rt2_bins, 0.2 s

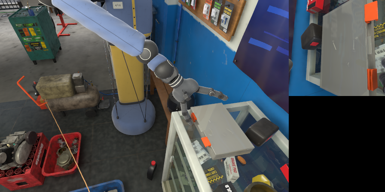R 956 257 114, 32 67 -67, -4 -69 -72, 152, tips 0 -92 177, 15 90 178, -15 91 178. Camera 1396 -84 655, -72 12 -68, 17 98 -1

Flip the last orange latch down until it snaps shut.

0 149 119 140 129 128 128 0 128 128 128 128 128 128 128 128 128
